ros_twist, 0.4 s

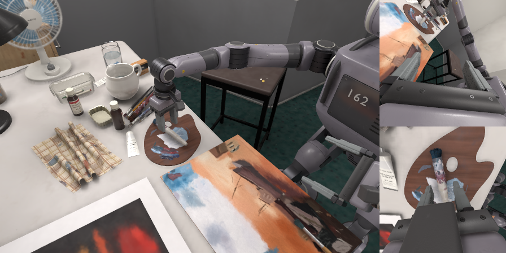R 591 -395 48, 1 1 -100, -98 -22 -1, 45. L 428 50 196, 4 -97 -25, -70 -20 68, 94. Camera 871 218 663, -38 -62 -69, -85 53 -2

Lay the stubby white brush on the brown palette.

right_twist: {linear: {x: -0.091, y: 0.029, z: 0.170}, angular: {x: 0.00, y: -0.01, z: 0.00}}
right_gripper: {position: 0.090}
left_twist: {linear: {x: 0.000, y: 0.000, z: 0.000}, angular: {x: 0.00, y: 0.00, z: 0.00}}
left_gripper: {position: 0.094}
